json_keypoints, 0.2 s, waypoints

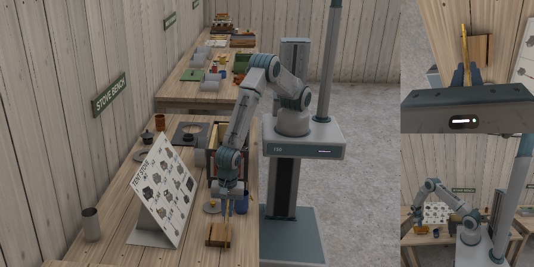R 573 -260 779, 0 0 -100, 0 -100 0, 13. Base. Camera 1687 -197 1625, -89 -12 -43, -13 99 -2
{"arm": {"points": [572.7, -260.8, 899.0, 573.1, -243.8, 779.0, 573.1, -277.1, 778.9]}, "base": [0.0, 0.0, 0.000]}

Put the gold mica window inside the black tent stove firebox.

{"arm": {"points": [572.7, -260.8, 898.8, 573.2, -243.8, 778.9, 573.2, -277.1, 778.8]}}
